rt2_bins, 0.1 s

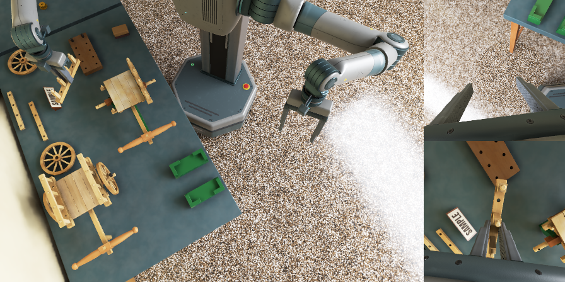R 569 -398 129, 0 -1 -100, -21 98 -1, 20. L 430 519 220, 28 11 -95, 2 -99 -11, 100. Base. Camera 853 395 1136, -28 -14 -95, -43 90 0

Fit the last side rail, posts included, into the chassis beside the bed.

0 127 149 131 128 128 149 255 128 128 128 128 128 128 56 128 128 128
